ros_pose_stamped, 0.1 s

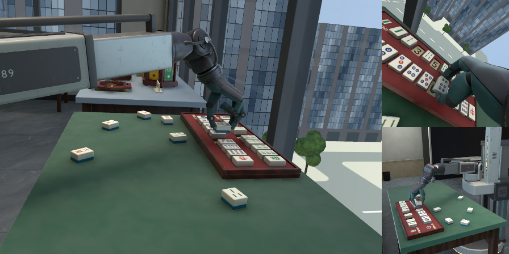R 614 494 72, -1 -1 -100, 98 21 -1, 38, tips 15 17 122, 24 70 123, 7 70 123, -8 29 64, -17 31 57. Base. Camera 491 -364 306, 4 96 -28, 100 -1 9
pose: {position: {x: 0.6141, y: 0.4943, z: 0.0716}, orientation: {x: -0.628, y: -0.778, z: 0.006, w: 0.003}}
gripper: {position: 0.0379}
thumb: {thumb_x: 0.0151, thumb_y: 0.0173, thumb_z: 0.1217}
index: {index_x: 0.0237, index_y: 0.0702, index_z: 0.1229}
middle: {middle_x: 0.0066, middle_y: 0.0701, middle_z: 0.1228}
ring: {ring_x: -0.0079, ring_y: 0.0289, ring_z: 0.0644}
little: {little_x: -0.0170, little_y: 0.0310, little_z: 0.0565}
base: {forward: 0.0000, left: 0.0000, turn_left: 0.000}

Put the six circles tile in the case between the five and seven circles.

pose: {position: {x: 0.6141, y: 0.4944, z: 0.0680}, orientation: {x: -0.628, y: -0.778, z: 0.006, w: 0.003}}
gripper: {position: 0.0227}
thumb: {thumb_x: 0.0159, thumb_y: 0.0277, thumb_z: 0.1198}
index: {index_x: 0.0237, index_y: 0.0644, index_z: 0.1222}
middle: {middle_x: 0.0061, middle_y: 0.0642, middle_z: 0.1217}
ring: {ring_x: -0.0082, ring_y: 0.0287, ring_z: 0.0632}
little: {little_x: -0.0166, little_y: 0.0311, little_z: 0.0573}
base: {forward: 0.0001, left: -0.0001, turn_left: 0.000}
